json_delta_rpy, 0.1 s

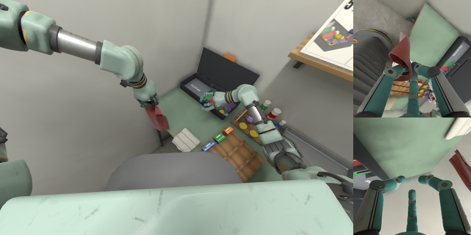R 566 -191 918, 33 65 -68, -25 76 60, 32, tips 0 -24 147, 21 12 147, -20 12 147. L 472 85 1058, 18 -15 -97, 98 12 17, 0, tips 0 5 147, 3 -8 147, -8 0 147. Base. Head -3 56. Camera 97 -5 1491, 55 -3 -83, -5 -100 0

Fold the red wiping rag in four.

{"left": {"position": {"x": -0.9, "y": 0.8, "z": -0.2}, "rotation": {"roll": 0.1, "pitch": -0.2, "yaw": -2.3}, "grip": 0.30}}
